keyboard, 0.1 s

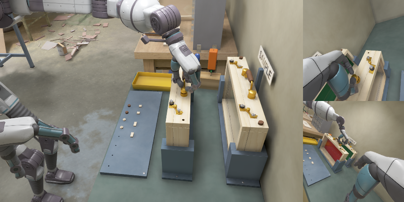R -280 436 360, 27 96 11, 90 -29 33, 119, tips 21 -14 152, 30 130 154, 6 130 155. L 91 509 714, 0 100 1, -68 -1 74, 2, tips 25 -42 133, 26 -76 137, 9 -54 92. Base. Camera 783, -4 62 79, 100 6 0

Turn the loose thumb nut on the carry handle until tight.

L> a1 q8 x1
